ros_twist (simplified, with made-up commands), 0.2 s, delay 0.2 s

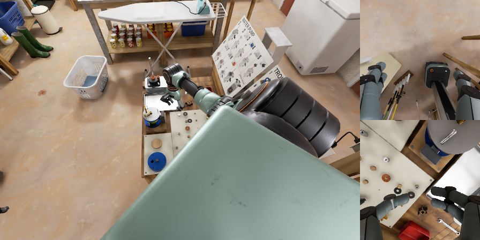R 489 -471 935, 0 0 -100, 100 -4 0, 36, tips 0 -27 129, 12 26 131, -12 26 131. L 551 336 1086, 0 0 -100, 0 -100 0, 126, tips 0 75 145, 12 -74 147, -12 -74 147. Base. Head -50 57. Camera 99 -55 1674, 35 -42 -84, -76 -64 0

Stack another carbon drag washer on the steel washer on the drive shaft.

right_twist: {linear: {x: -0.053, y: -0.081, z: -0.138}, angular: {x: 0.00, y: 0.00, z: 0.00}}
right_gripper: {position: 0.037}
right_thumb: {thumb_x: 0.000, thumb_y: 0.000, thumb_z: 0.000}
right_index: {index_x: 0.000, index_y: 0.000, index_z: 0.000}
right_middle: {middle_x: 0.000, middle_y: 0.000, middle_z: 0.000}
left_twist: {linear: {x: 0.000, y: 0.000, z: 0.000}, angular: {x: 0.00, y: 0.00, z: 0.00}}
left_gripper: {position: 0.126}
left_thumb: {thumb_x: 0.000, thumb_y: 0.000, thumb_z: 0.000}
left_index: {index_x: 0.000, index_y: 0.000, index_z: 0.000}
left_middle: {middle_x: 0.000, middle_y: 0.000, middle_z: 0.000}
cmd_vel: {linear: {x: 0.000, y: 0.000}, angular: {z: 0.00}}
head: {pan: 0.00, tilt: 0.00}
